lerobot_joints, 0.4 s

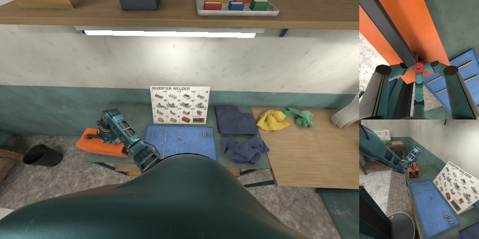R joints -55 32 77 37 -91 118, 308 445 148, 0 0 -100, 55 -83 0, 19, tips 0 -24 151, 17 10 151, -8 5 149. Torso joints 783. Base. Camera 98 13 844, 53 10 -84, 19 -98 0
{"j1.pos": -55.2, "j2.pos": 32.1, "j3.pos": 76.7, "j4.pos": 36.9, "j5.pos": -91.4, "j6.pos": 118.3, "grip.pos": 13, "thumb_x.pos": 0.0, "thumb_y.pos": -24.0, "thumb_z.pos": 151.4, "index_x.pos": 17.2, "index_y.pos": 9.9, "index_z.pos": 150.9, "middle_x.pos": -8.3, "middle_y.pos": 4.8, "middle_z.pos": 149.1, "t1.pos": 783.3, "forward.pos": 0.0, "left.pos": 0.0, "turn_left.pos": 0.0}

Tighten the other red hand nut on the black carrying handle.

{"j1.pos": -54.2, "j2.pos": 41.3, "j3.pos": 59.4, "j4.pos": 40.8, "j5.pos": -107.2, "j6.pos": 86.4, "grip.pos": 15, "thumb_x.pos": 0.0, "thumb_y.pos": -26.0, "thumb_z.pos": 151.4, "index_x.pos": 18.9, "index_y.pos": 10.3, "index_z.pos": 150.2, "middle_x.pos": -9.3, "middle_y.pos": 5.8, "middle_z.pos": 149.1, "t1.pos": 783.3, "forward.pos": 0.0, "left.pos": 0.0, "turn_left.pos": 0.0}
